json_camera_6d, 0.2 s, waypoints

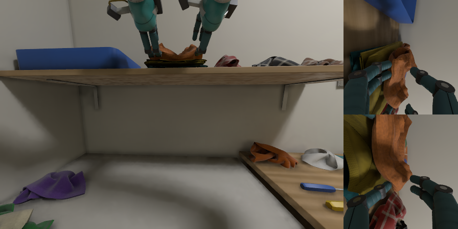R 87 -232 378, -9 12 99, 7 -99 13, 37, tips 0 -27 145, 12 26 147, -12 27 146. L -52 -228 374, 10 14 99, -2 -99 14, 37, tips 0 28 145, 12 -26 147, -12 -26 146. Base. Head 0 9. Camera 1097, 0 -99 -15
{"right": {"position": [0.087, -0.232, 0.378], "rotation": [-0.994, -0.084, -0.076, 0.074, -0.989, 0.128], "gripper": 0.037, "thumb": [0.000, -0.027, 0.145], "index": [0.012, 0.026, 0.147], "middle": [-0.012, 0.027, 0.146]}, "left": {"position": [-0.052, -0.228, 0.374], "rotation": [-0.994, 0.034, 0.099, -0.020, -0.990, 0.138], "gripper": 0.037, "thumb": [0.000, 0.028, 0.145], "index": [0.012, -0.026, 0.147], "middle": [-0.012, -0.026, 0.146]}, "base": [0.000, 0.000, 0.000], "head": [0.000, 0.150]}

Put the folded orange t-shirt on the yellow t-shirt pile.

{"right": {"position": [0.088, -0.231, 0.360], "rotation": [-0.994, -0.084, -0.074, 0.074, -0.989, 0.129], "gripper": 0.037, "thumb": [0.000, -0.027, 0.145], "index": [0.012, 0.027, 0.147], "middle": [-0.012, 0.027, 0.147]}, "left": {"position": [-0.053, -0.226, 0.356], "rotation": [-0.995, 0.034, 0.098, -0.020, -0.990, 0.139], "gripper": 0.037, "thumb": [0.000, 0.028, 0.146], "index": [0.012, -0.027, 0.147], "middle": [-0.012, -0.026, 0.146]}, "base": [0.000, 0.000, 0.000], "head": [0.001, 0.150]}
